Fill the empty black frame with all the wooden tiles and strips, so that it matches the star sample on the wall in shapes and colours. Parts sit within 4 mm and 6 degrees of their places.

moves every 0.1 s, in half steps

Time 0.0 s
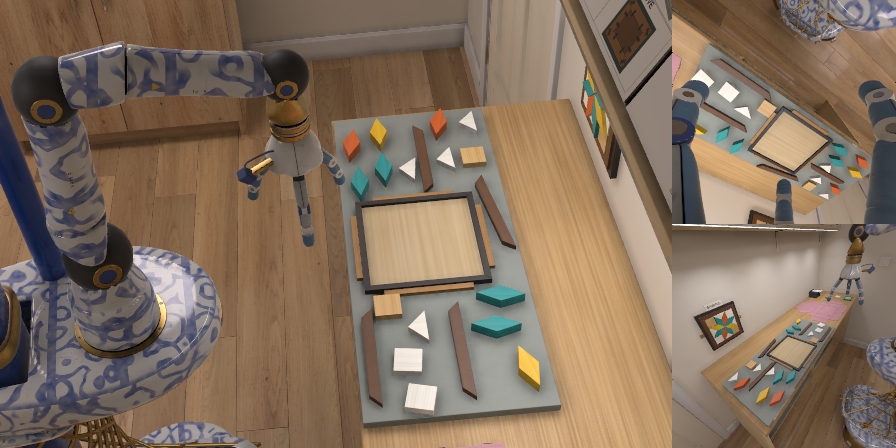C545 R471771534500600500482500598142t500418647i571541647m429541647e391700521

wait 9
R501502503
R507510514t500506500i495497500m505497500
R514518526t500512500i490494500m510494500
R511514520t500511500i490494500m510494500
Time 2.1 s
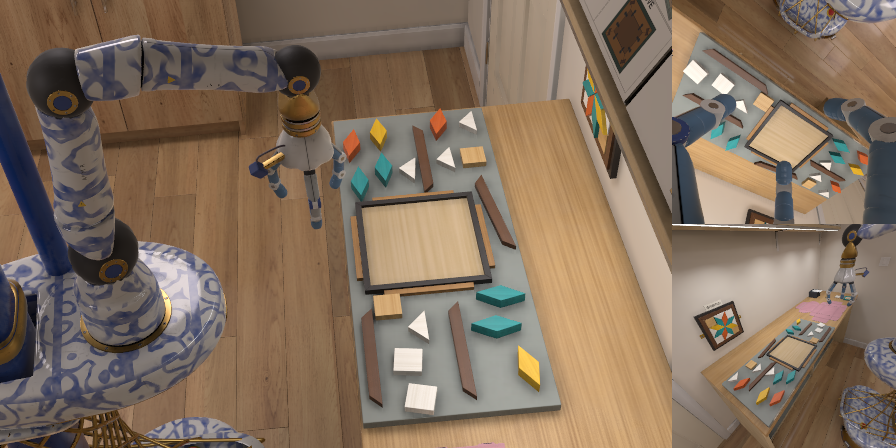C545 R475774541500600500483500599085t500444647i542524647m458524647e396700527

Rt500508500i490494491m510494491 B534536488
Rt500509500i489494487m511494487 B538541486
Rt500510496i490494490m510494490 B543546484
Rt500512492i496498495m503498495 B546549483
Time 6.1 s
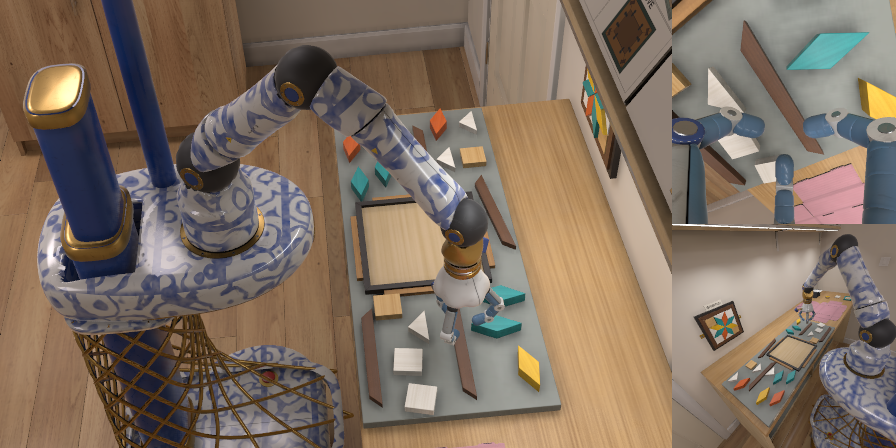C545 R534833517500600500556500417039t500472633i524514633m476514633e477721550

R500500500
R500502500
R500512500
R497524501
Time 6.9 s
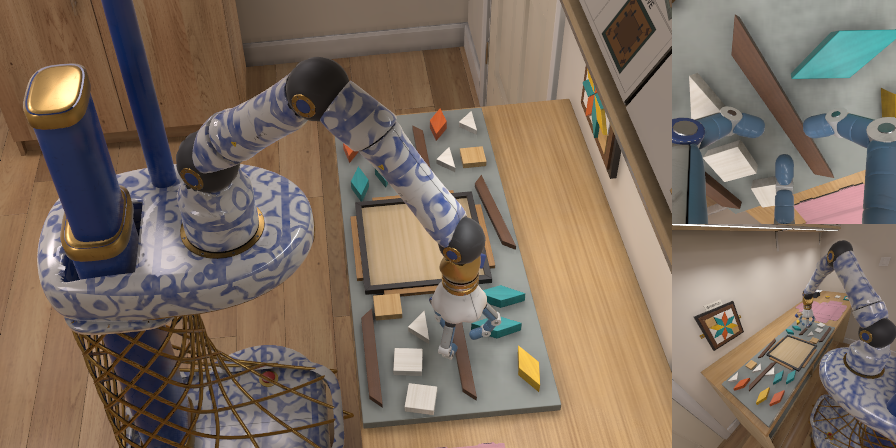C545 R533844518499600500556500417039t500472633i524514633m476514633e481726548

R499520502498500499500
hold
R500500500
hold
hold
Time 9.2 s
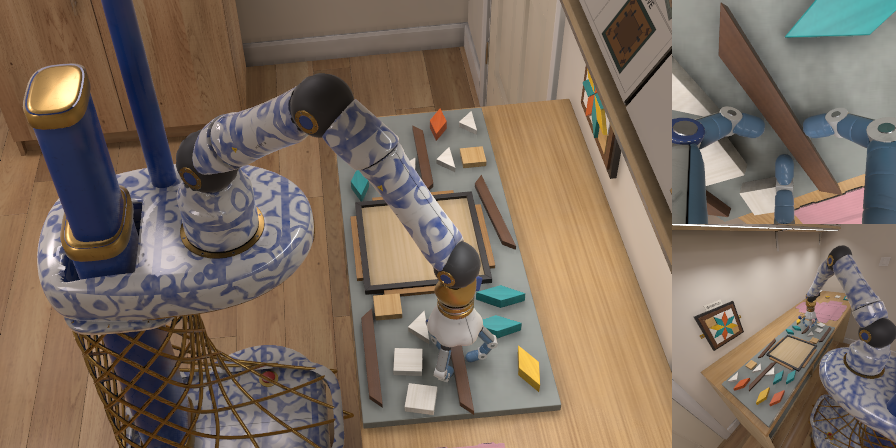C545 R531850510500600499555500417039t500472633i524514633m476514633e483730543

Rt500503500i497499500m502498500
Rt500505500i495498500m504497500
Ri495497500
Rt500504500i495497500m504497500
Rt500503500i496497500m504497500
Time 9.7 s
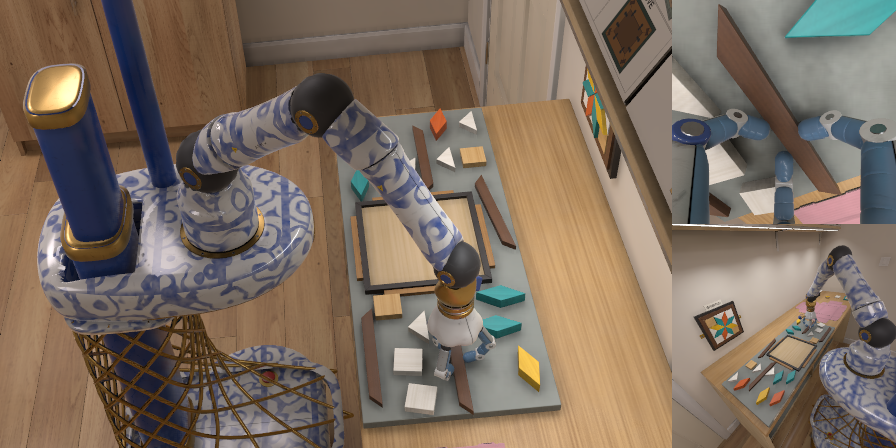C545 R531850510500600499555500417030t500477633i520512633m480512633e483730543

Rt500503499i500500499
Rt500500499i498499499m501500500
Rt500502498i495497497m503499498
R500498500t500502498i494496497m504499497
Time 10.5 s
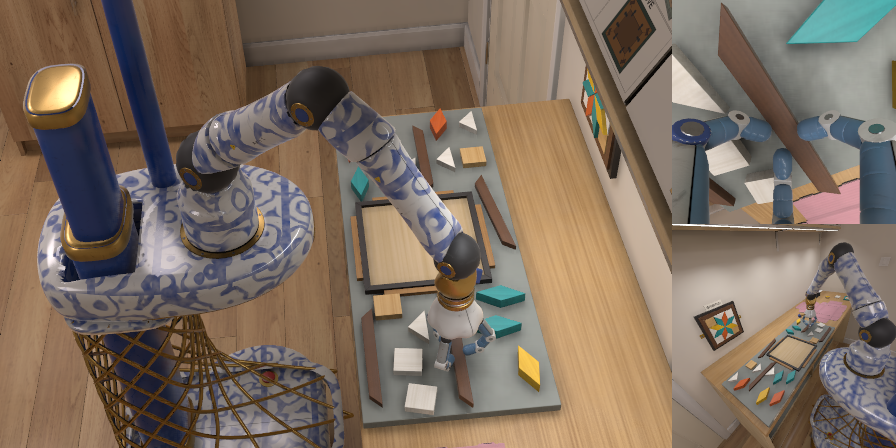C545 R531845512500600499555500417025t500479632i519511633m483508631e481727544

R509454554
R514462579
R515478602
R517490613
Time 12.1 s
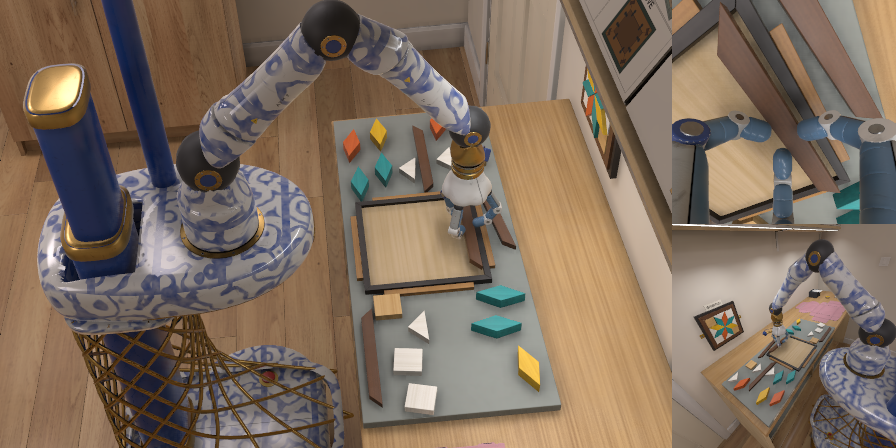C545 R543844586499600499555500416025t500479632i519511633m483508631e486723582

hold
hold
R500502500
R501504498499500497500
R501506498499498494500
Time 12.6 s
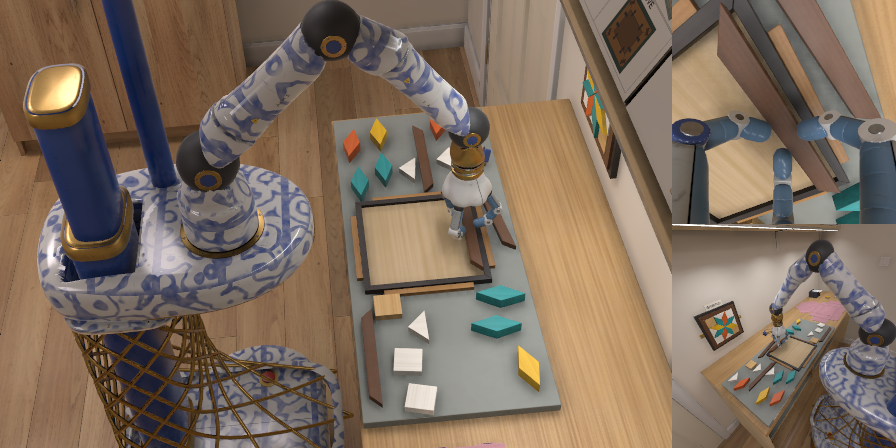C545 R543845586501600499555499417025t500479632i519511633m483508631e486724582

R499504497499498494500
R499504497499500494500
R501506498499500497500
R500506500
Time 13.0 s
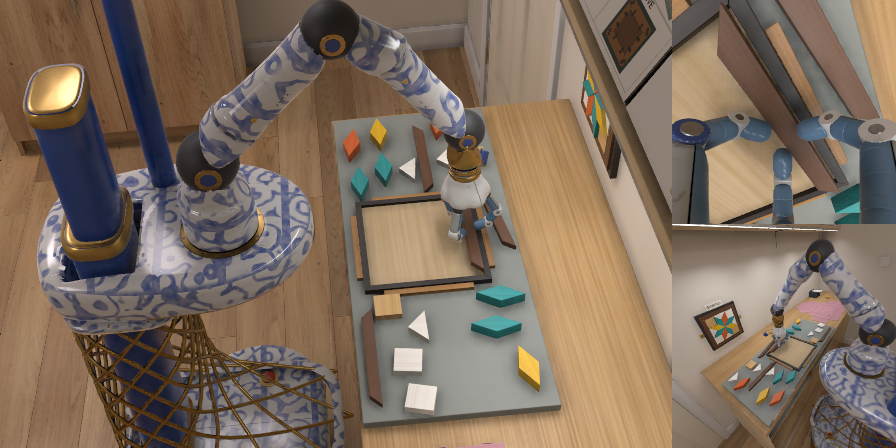C545 R543846586504600499556497417025t500479632i519511633m483508631e486723583

R500506500
R500506500
R500506500
R500506500
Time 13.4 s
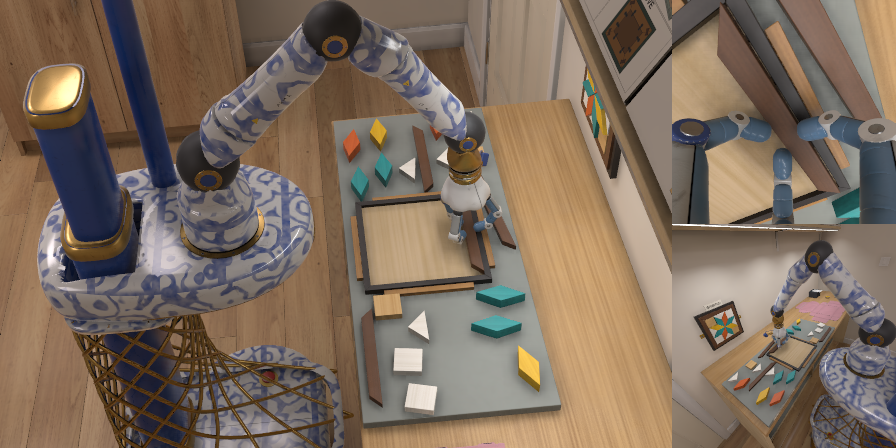C545 R543847586504600499556497417025t500479632i519511633m483508631e486724583

R500508500
R502506501
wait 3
Rt500501500i496498498m501501500
Rt500501500i499500500m501500500
Rt500499500i501501500m499501500
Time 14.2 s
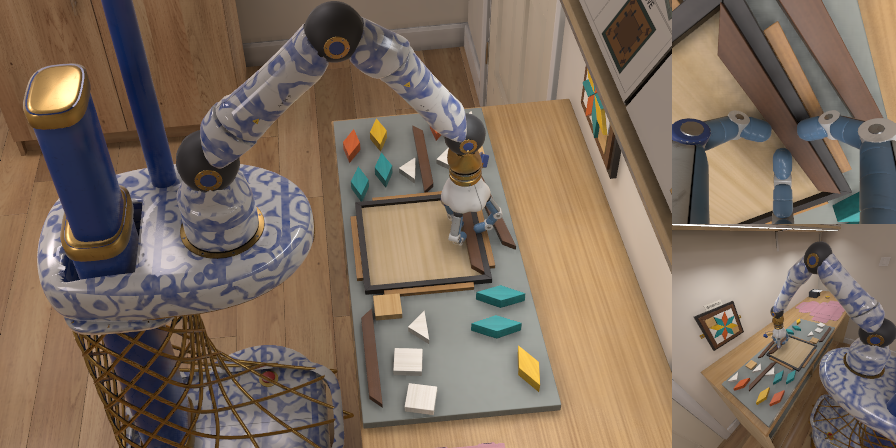C545 R543848586504600499556497417025t500479632i519511633m483508632e487725583

R500496500t500498500i502501500m498501500
R500486500t500497500i503501500m497502500
R500476500t500494500i505502500m494504500
R500466500t500490502i508505501m490507502
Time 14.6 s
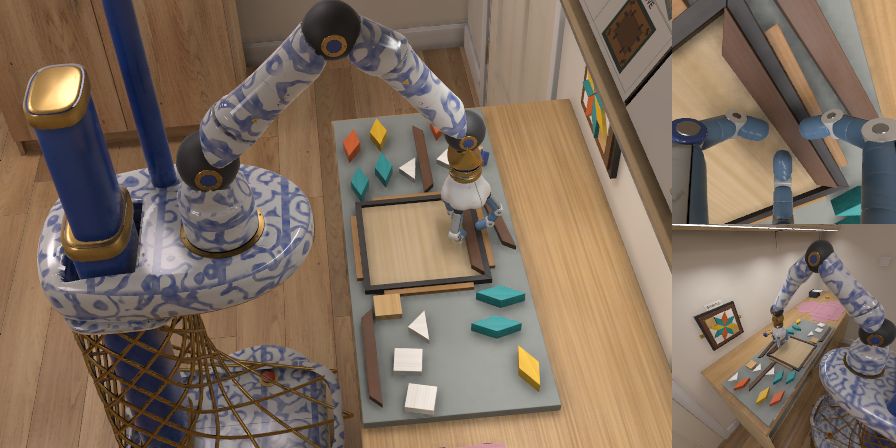C545 R544846586504600499556497417032t500475632i522512633m480510631e486723583

R500464500t500488507i511507507m487508508
R504474505500492500500i509506506
R510486510499480497500t500495504m494504505
R522496517500464493500
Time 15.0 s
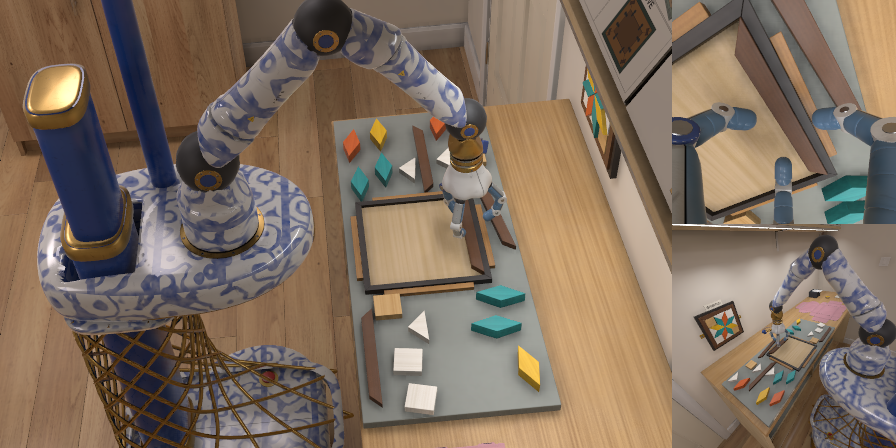C545 R545840587505600499561496421058t500464639i532519639m468518639e483721582

R529498525500446490500t500498501
R536500532497432486500t500499500
R543500536495424482500
R543502539494420481500
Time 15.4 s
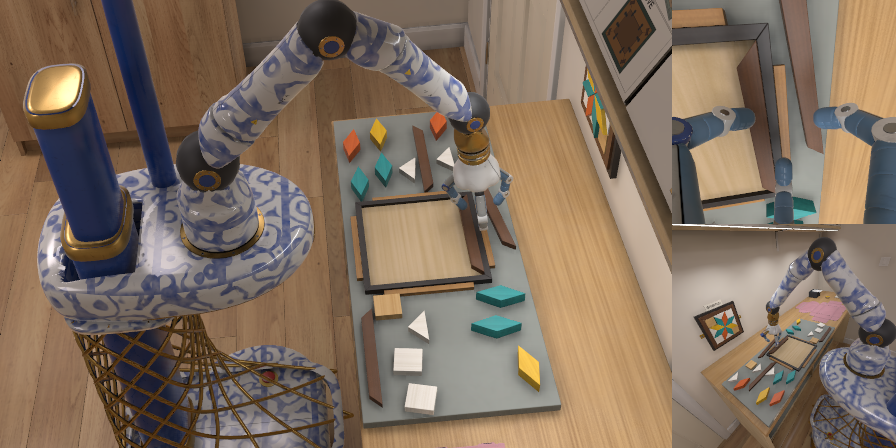C545 R552840593514599501589488457059t500462639i533519639m467519639e485723581

R543504539491422482500t500500501
R541506535491428482500
R533512530491438484500
R524512521493456488500
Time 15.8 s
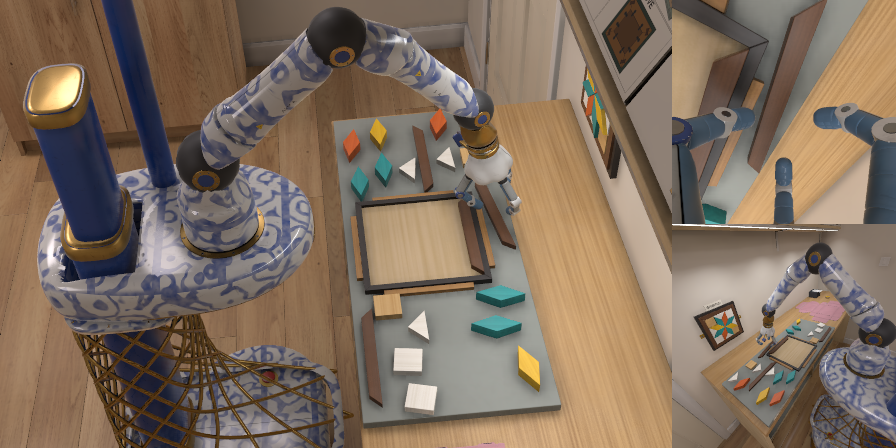C545 R560841600523597504597477503059t500462640i533519639m467519639e488726580

R515510513496474492500
R507504507498488496500
hold
R500500500
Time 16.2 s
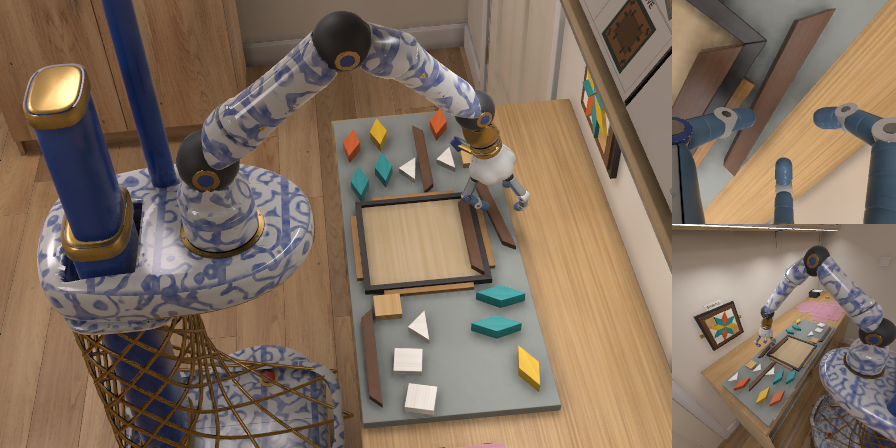C545 R563843603527596505594473520059t500462640i533519639m467519639e490727580

hold
hold
R499504497
R501508496498498499500
R499510497
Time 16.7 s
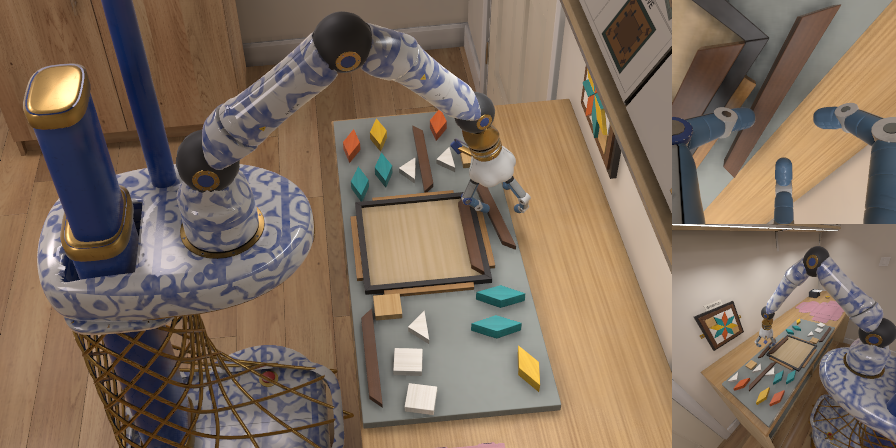C545 R563844602527596505594473521059t500462640i533519639m467519639e490728580

R500510500
R502506501
R506502502
R509500501
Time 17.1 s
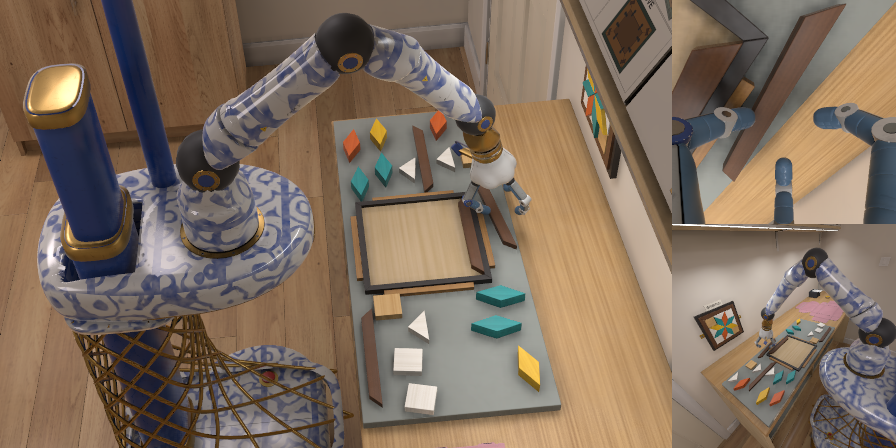C545 R564845602527596505594473521059t500462640i533519639m467519639e491729580

R509500501
R506500502
R506498502
R502496501
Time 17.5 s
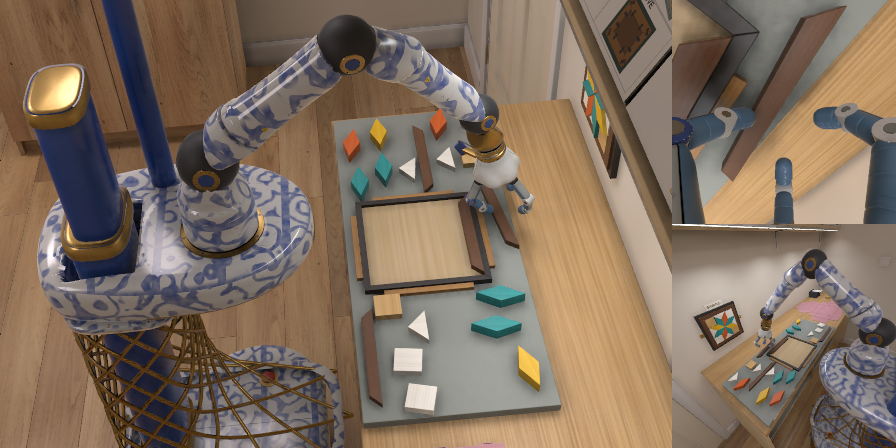C545 R566845603527596505594473521059t500462640i533519639m467519639e492730581

R498496499
R496492499
R498490499
R498488499
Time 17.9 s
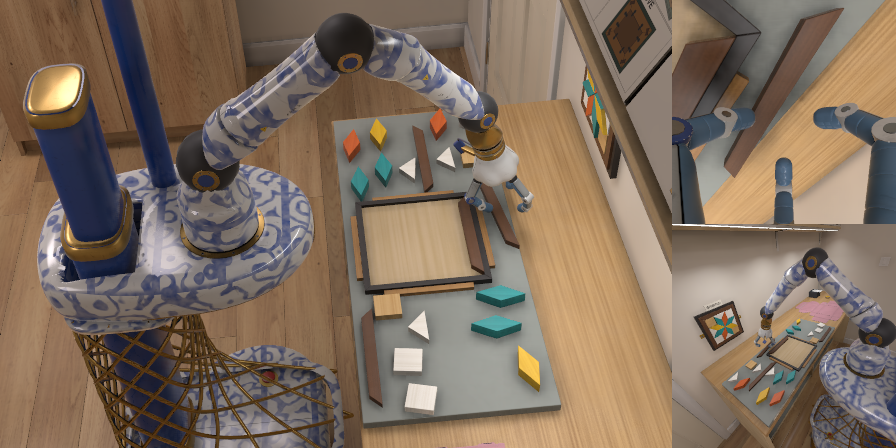C545 R565844602527596505594473521059t500462640i533519639m467519639e491729580

R500488500
R500492500
hold
hold
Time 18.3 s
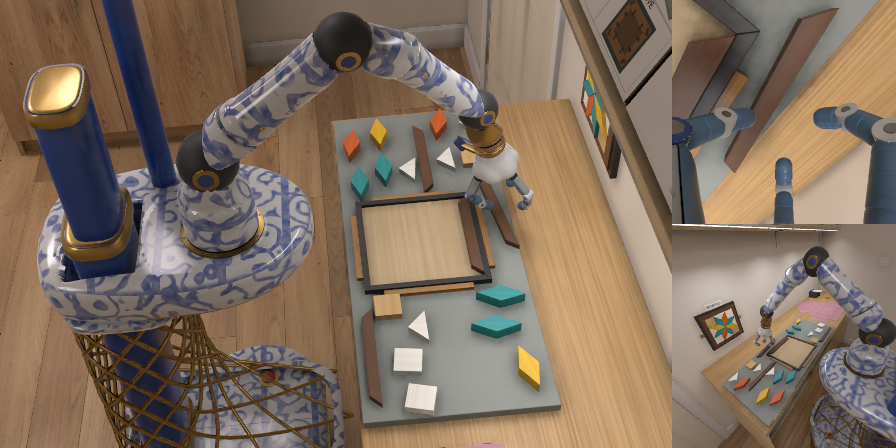C545 R565842602527596505594473521059t500462640i533519639m467519639e490728580

R497500501503510502500t500504496i495497494m505497494
R496498499505522506500t500510493i493496496m506497496
R493498500507542514500t500505498i496498499m503498499
R488498499508562520500t500497501i499500498m501500498e505508513
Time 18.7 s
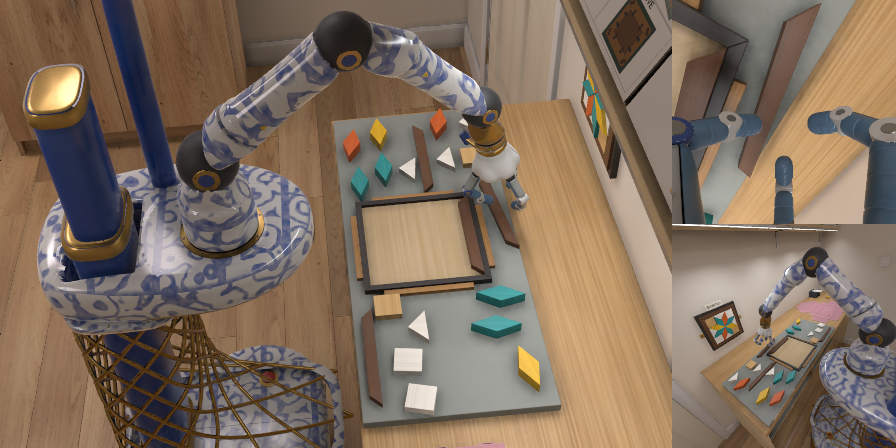C545 R564842602521598504598479498047t500469636i528516636m472516636e490728581

R486500500509580523500t500498498i498499497m502499497
R484498499508588524500t500500496
R486500500506584523500t500503496i498498498m503498498
R488506499503574521500t500503499i498498500
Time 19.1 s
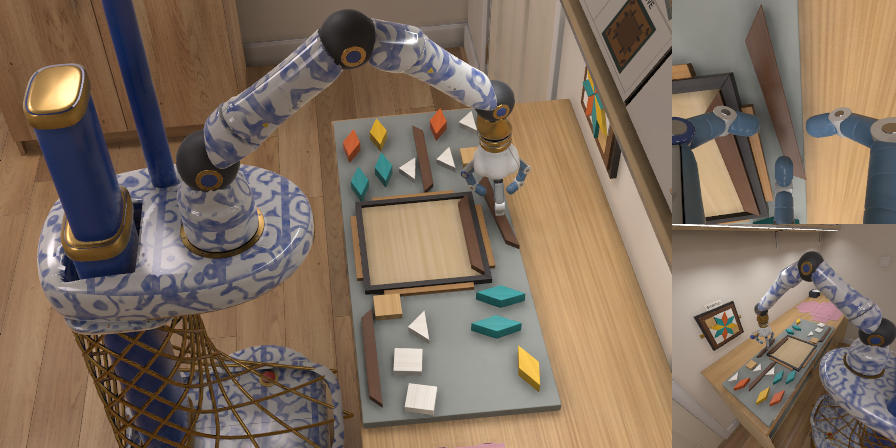C545 R560842602508600501585494447045t500468633i526515633m474515633e492731586

R491514499500552514500t500503500m502499500
R494518498499532509500t500503500
R498518499499514504500i499500500
R500516500t500502500
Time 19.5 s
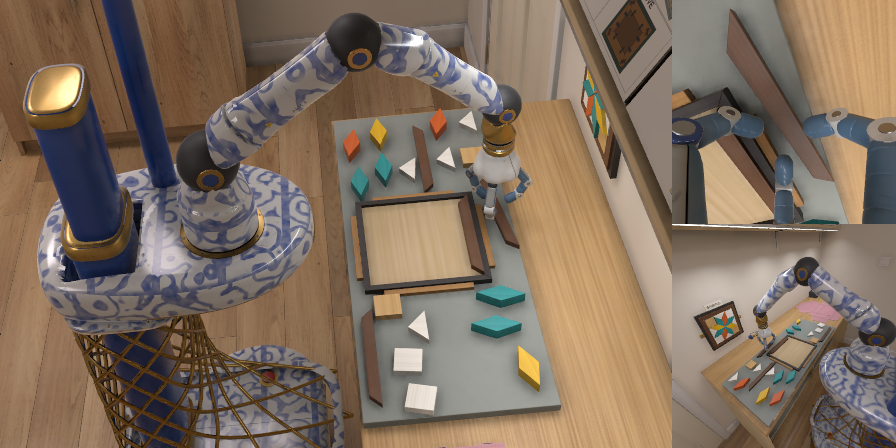C545 R559846602500600500567500426040t500472632i524514633m476514633e494734589

Rt500501500
R498502499500500500500
hold
hold
R499506502
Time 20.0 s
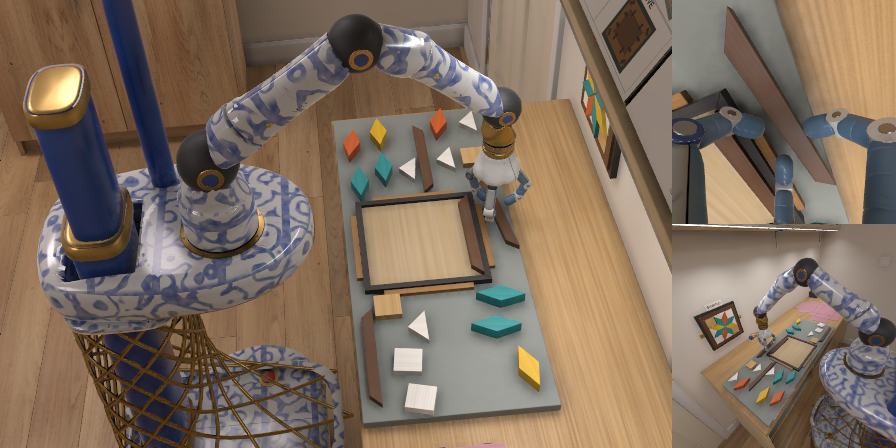C545 R559847602500600500567500426039t500472633i524514633m476514633e495735589

R498512503498502499500
R497516501
R498514499
R500508500
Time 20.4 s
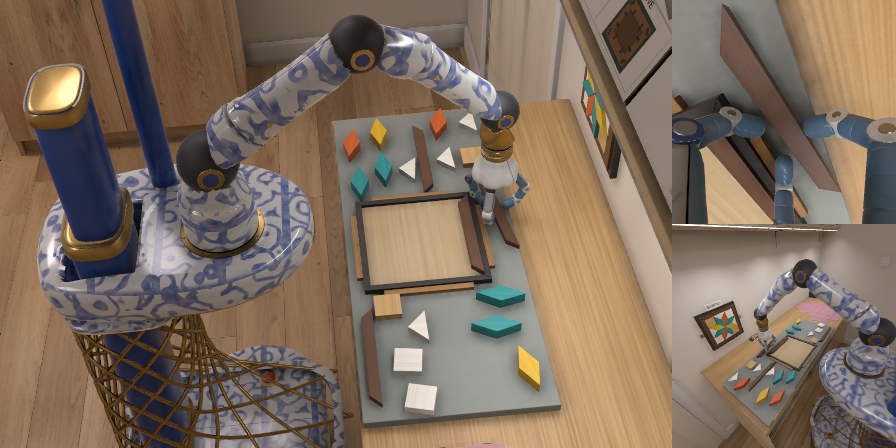C545 R558849602500600499567499425039t500472633i524514633m476514633e496736590

hold
R500500500
hold
Rt500502500i497498500m502499500
Rt500505500i495497500m504497500
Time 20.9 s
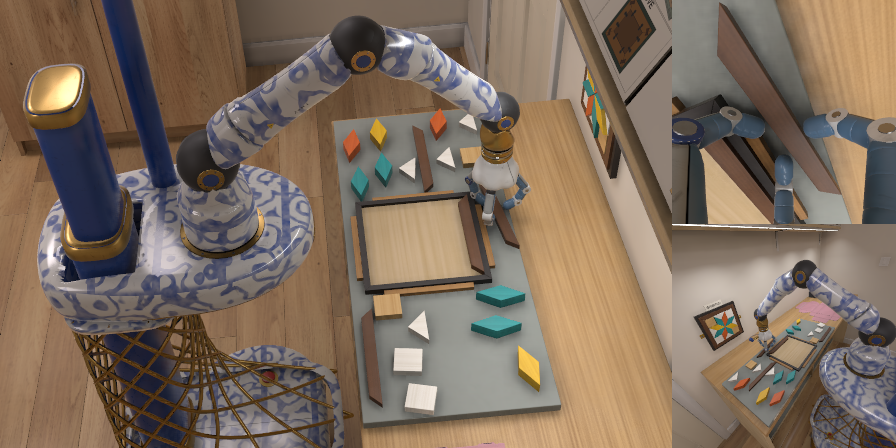C545 R559850602500600499567499425038t500473633i523514633m476514633e496737590

hold
Rt500504500i495497500m504497500
Rt500503500m504498500
Rt500498500i499499499m501500500
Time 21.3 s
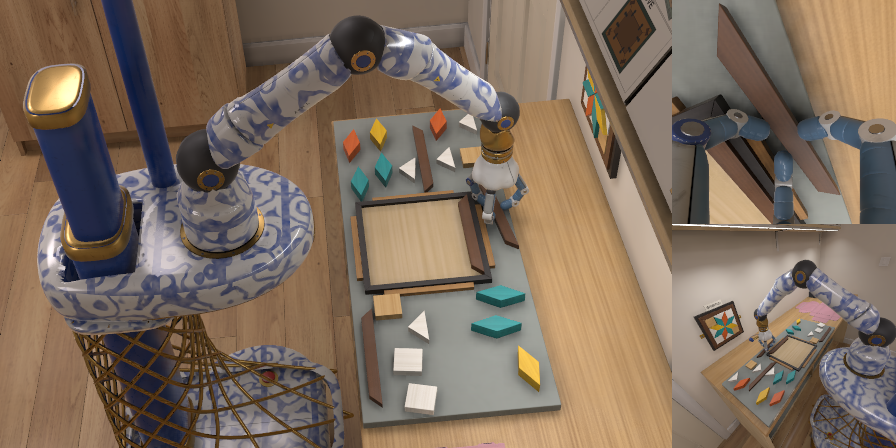C545 R558850602500600499567499425029t500477633i519511633m480511633e496737590

Rt500500498i496498497m503499498
Rt500501498i495497496m504499497
R500498500t500503498i494497497m505498497
R499488502t500503499
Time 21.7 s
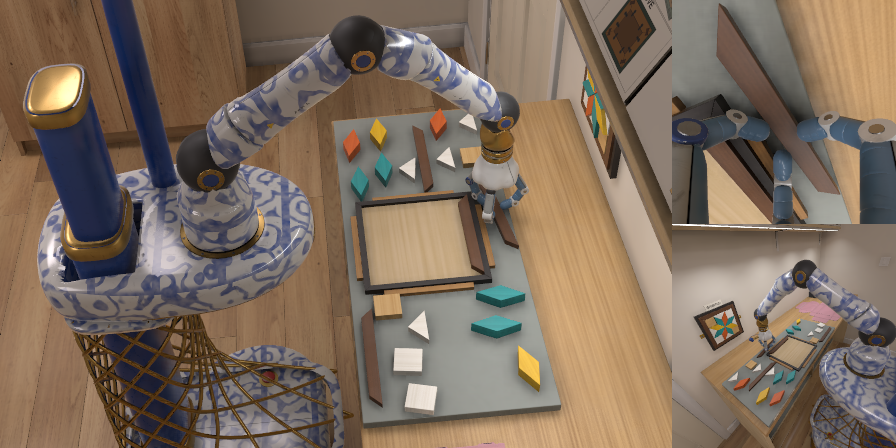C545 R558850602500600499567499425027t500477631i518511632m482509631e496737590

R499476502500502500500
R493464493500510500500i494496497
R486458481500522500500m503500499
R470464465500542500500
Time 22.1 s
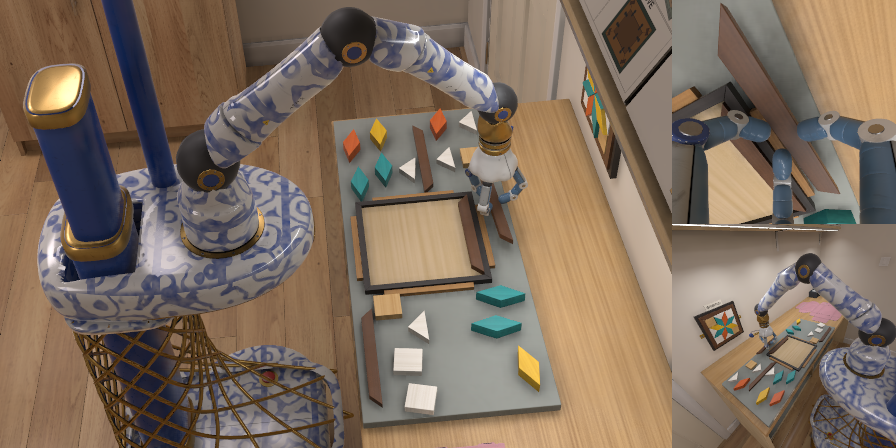C545 R556842600500600499558499418026t500478632i519511633m483508631e492732589

R456474448500560500500
R444486433500578500500
R438494424500588500500
R434500423499592502500
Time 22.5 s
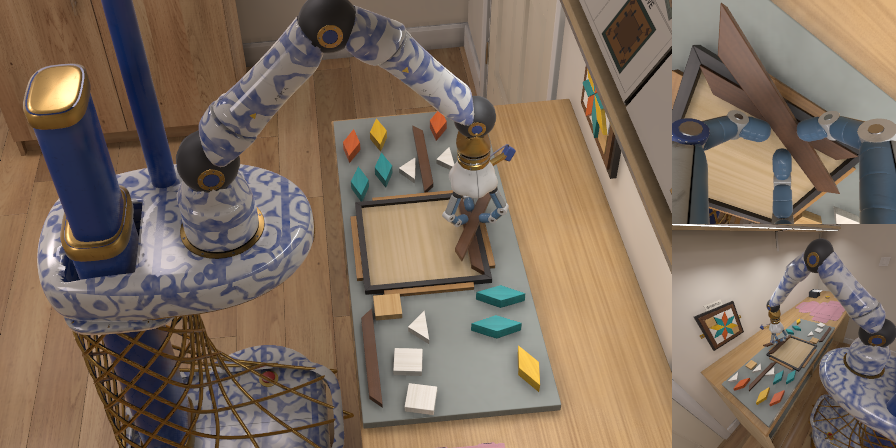C545 R544840586501600499504499400026t500478632i519511633m483508631e485723587

R432500422501594503500m503502499
R433500421499594502500
R436502423499590502500
R439508430499584502500m503500499
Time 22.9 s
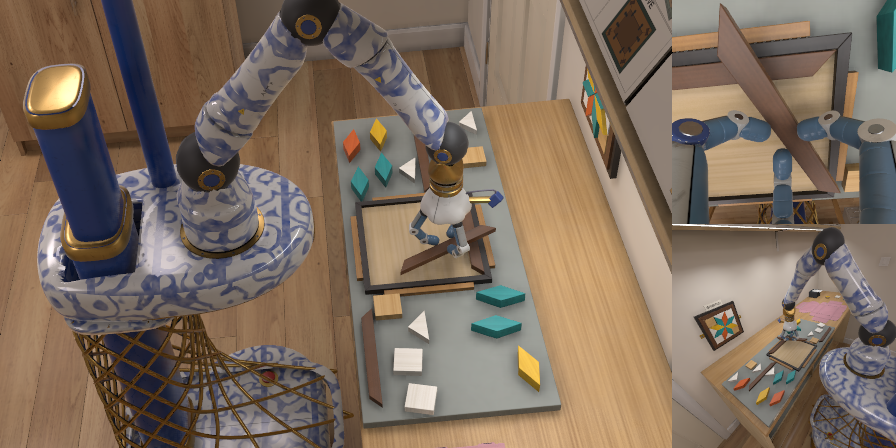C545 R530840570500600500441500419025t500478631i519511633m483508631e478717585

R448512438499572502500
R463512455499552502500
R479510474499532502500
R489504488
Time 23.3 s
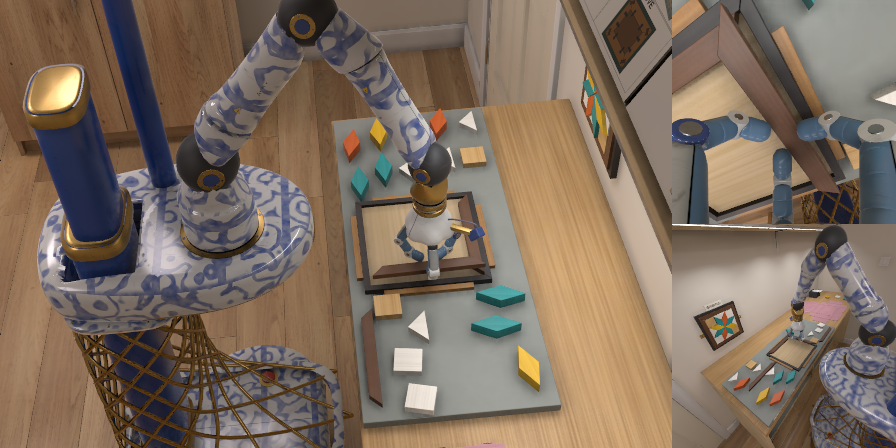C545 R524843562499600500418499443025t500478632i519511633m483508631e477716583

R495502497499504502500
R500500500
hold
R500500500498500499500
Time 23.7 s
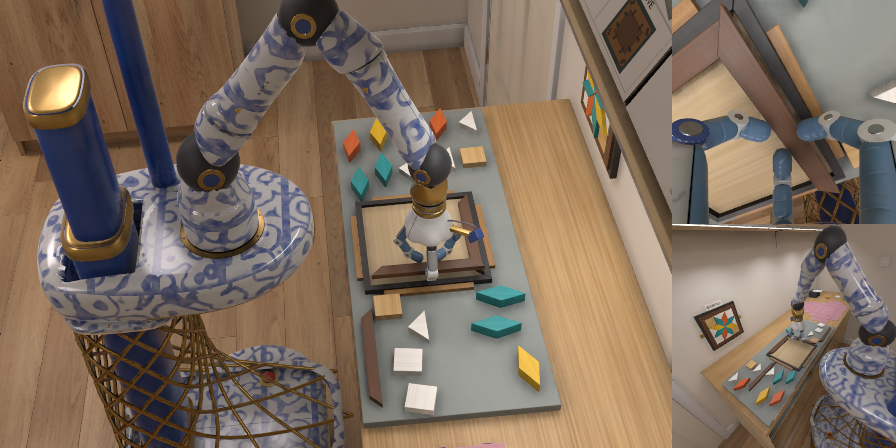C545 R523843561499600499417499445025t500478632i519511633m483508631e477717583

R500504500496500499500
R501508498491498499500
R503508499
R500506500
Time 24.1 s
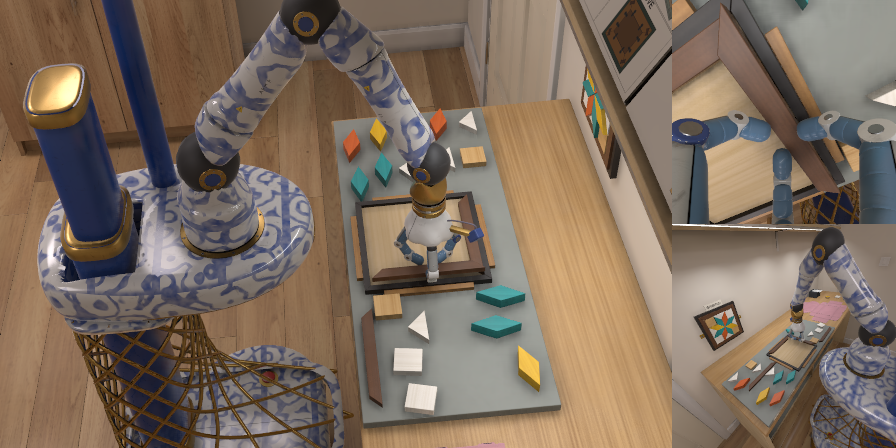C545 R524844561500600495417497444025t500478632i519511633m483508631e478717585

R500506500
R499506502
R501506503
R501506503
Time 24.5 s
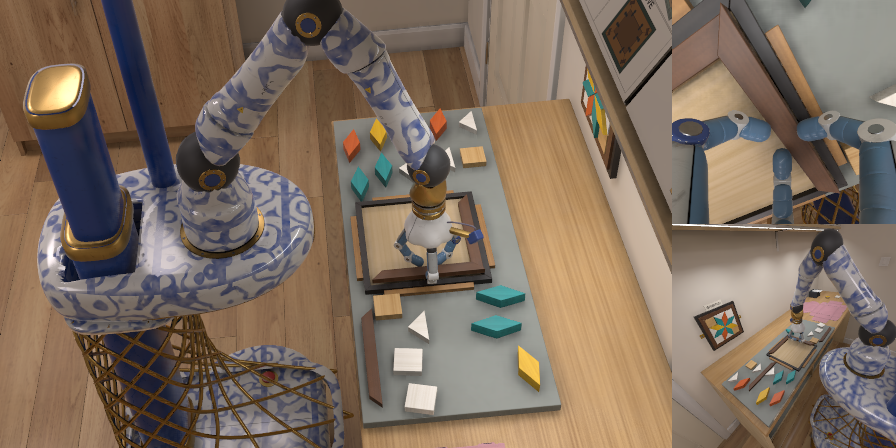C545 R523845561500600495417497444025t500478632i519511633m483508631e479718586

R501506503
R499506502
R498506499
R499506497
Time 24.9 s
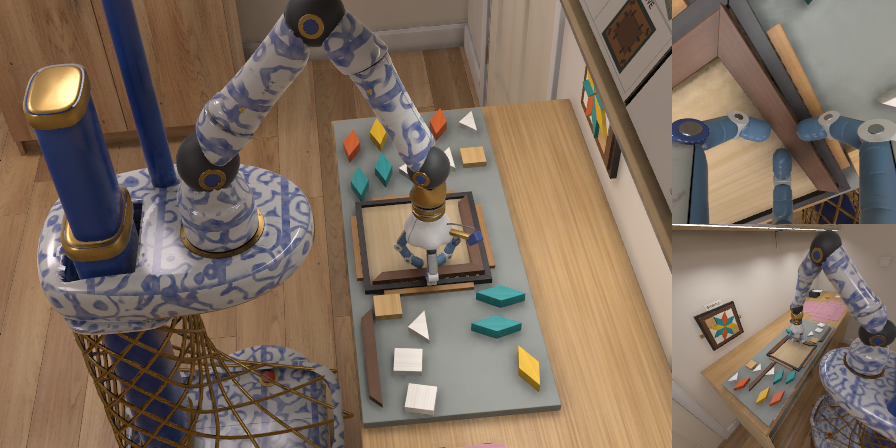C545 R523847562500600495417497444025t500478632i519511633m483508631e480719586

R499506497
R501506498
hold
R500500500
hold
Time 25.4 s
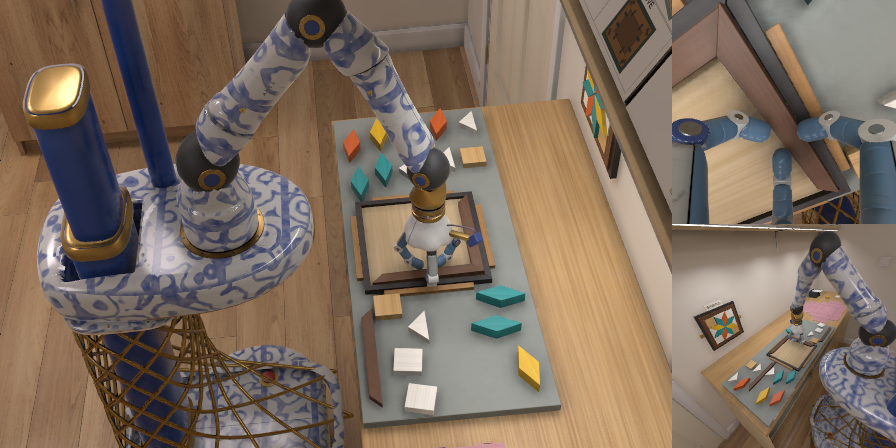C545 R523848562500600495417497444025t500478631i519511633m483508631e480719586

hold
hold
hold
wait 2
R502496501501500503500
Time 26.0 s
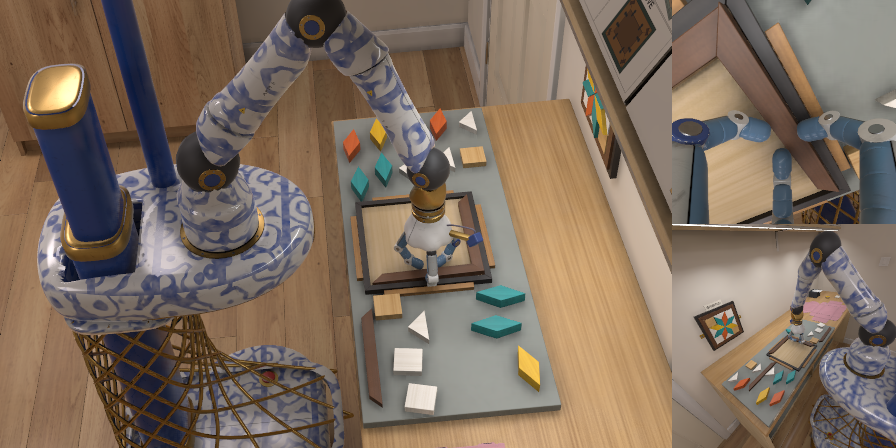C545 R523847562499600495417497444025t500478631i519511633m483508631e480719585

R502492501
R503492499502500504500
R500492500502500504500
R500498500
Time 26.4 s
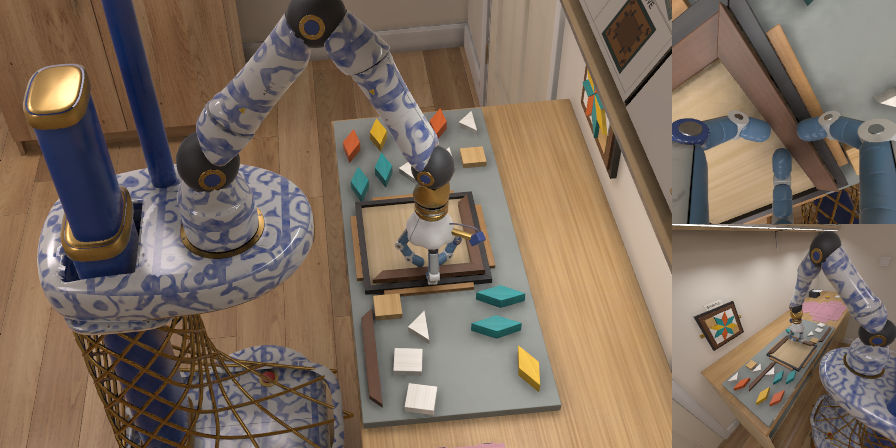C545 R524846562497600496417495444025t500478631i519511633m483508631e480719586

R500504500
R500508500
R500508500
R498506499
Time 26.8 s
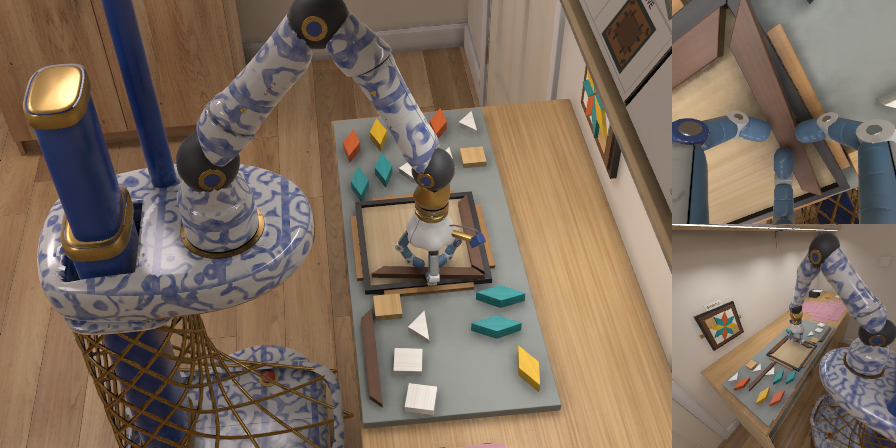C545 R524847562497600496417495444023t500478632i517510632m485508630e481720585

R499506497t500504499i496496498
hold
R500500500
hold
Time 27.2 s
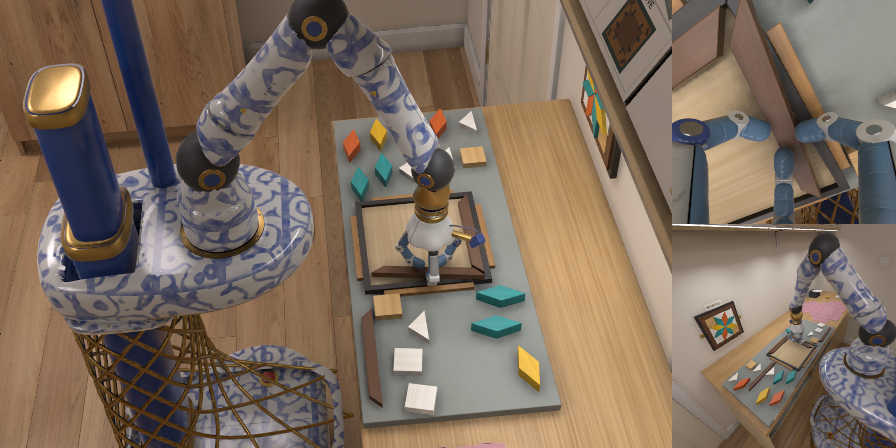C545 R524847562497600496417495444022t500478632i517510632m486508630e481720585

hold
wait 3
R500500500502500501500
R501498498511500502500i497496499m500499501
R501496498519500501500
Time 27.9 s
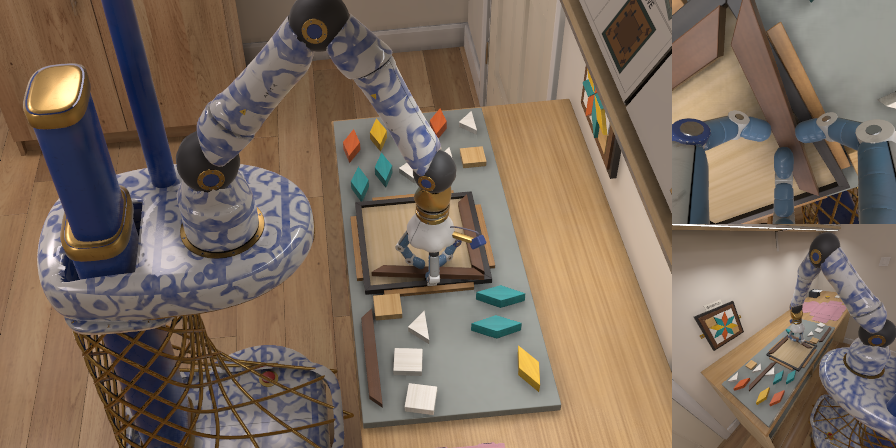C545 R524847562496600501417497444022t500479632i517511633m486508630e481720584

R501494498523500501500
R501492498523500501500
R502496497516490501500t500505498i496495498m502500500
R499498494507480500500
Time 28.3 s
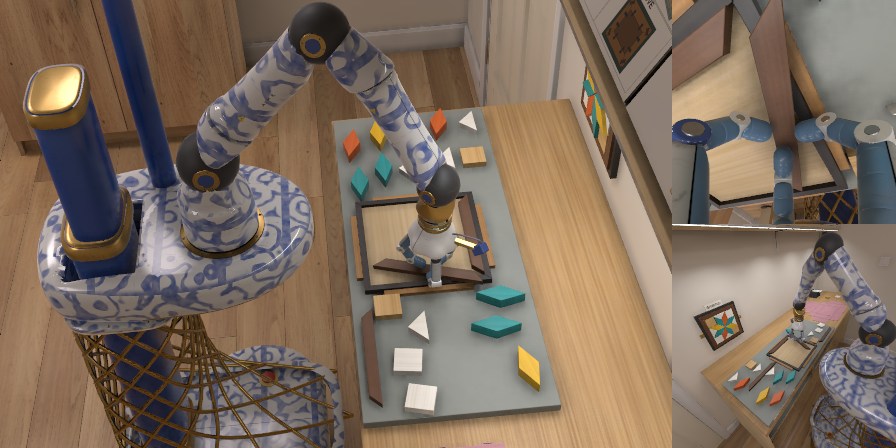C545 R524846562494599513420504440020t500480632i516510633m487507631e482720575

R498500496502474501500
R498502496500474500500
R499504497500484500500t500502498i497495497m499500500
R498506499t500502499i498496498m498501501
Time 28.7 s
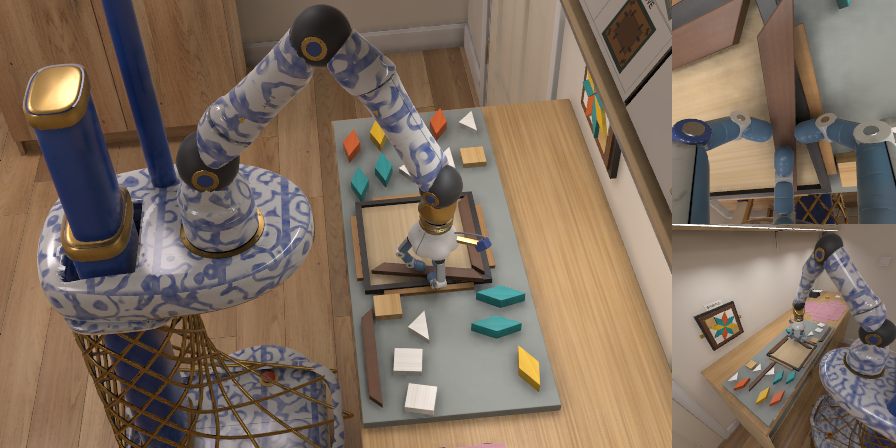C545 R523846561493599513430504429020t500479632i515510633m487507631e482720574

R498508499t500502499
R499508497t500502499i499497499
R500500500
hold
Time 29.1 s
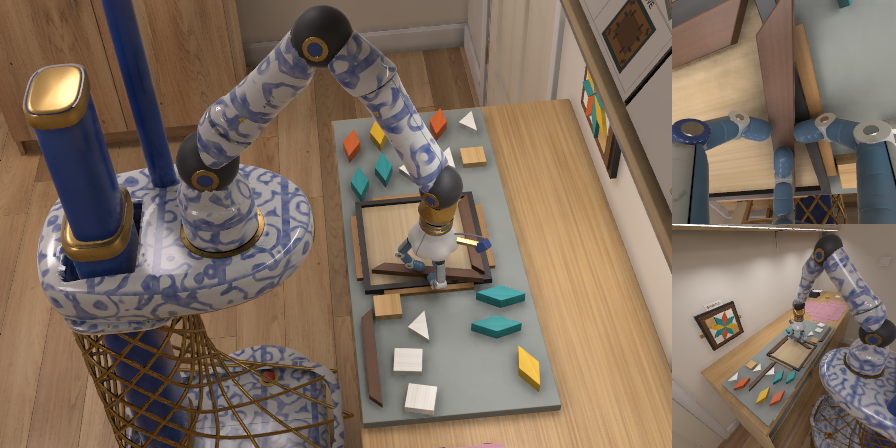C545 R523847561492599513430504429021t500479633i516510633m486508631e483720574

hold
hold
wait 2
R500498500
Rt500501500i499499500
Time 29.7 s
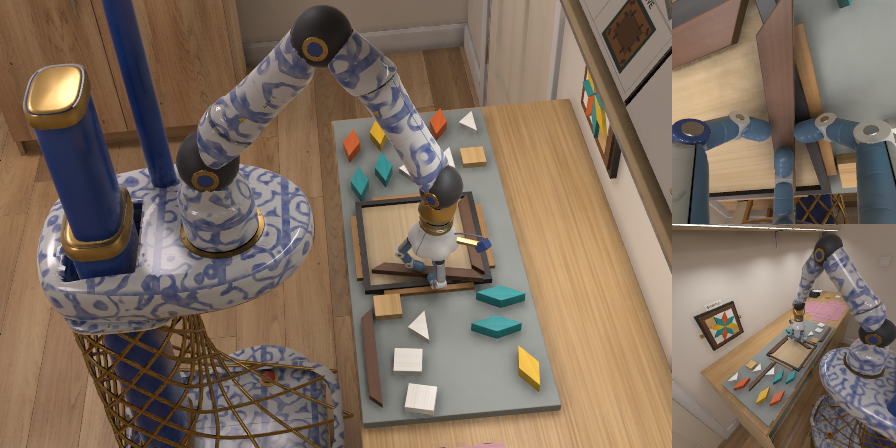C545 R523847561492599513430504429021t500479633i516510633m486508631e483720574

R500494500t500499500i501500500m499500500
R500492500i501501500
R501488503498502499500t500498500i502501500m498501500
R501484503495508497500t500495500i506503500m494504501
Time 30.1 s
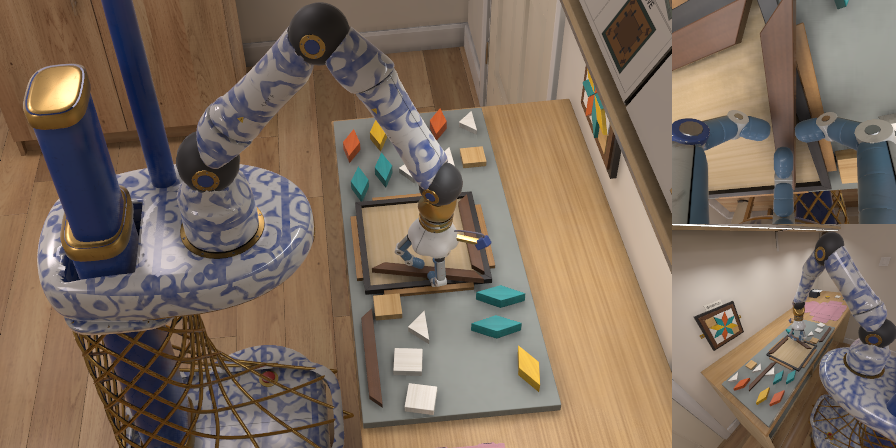C545 R523845561493599512429504429023t500478633i517510633m485508631e482719575

R501482503491520496500t500494500i507504500m492505501
R501484503485528494500m493505501
R501490506482534495500t500498500
R500494507480536494500
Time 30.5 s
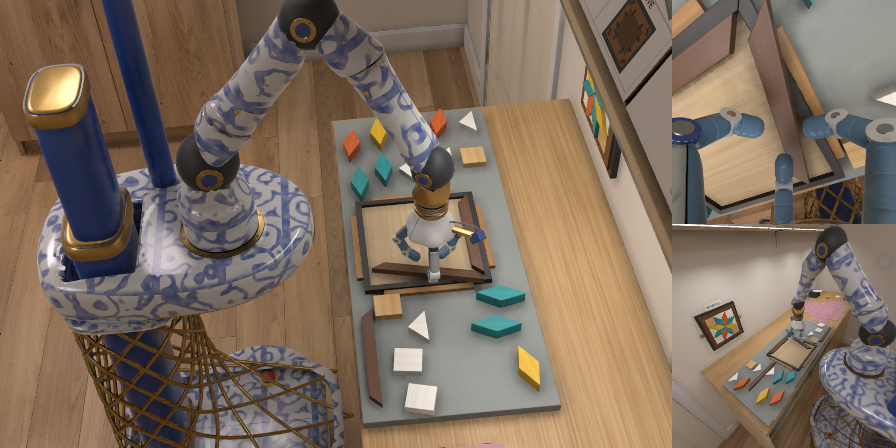C545 R524842562498600502416500446038t500472633i523514633m477513632e478717581

R500500507480536494500
R501500506481534492500
R499502504485526494500i500500499m499500500
R501502503489518498500
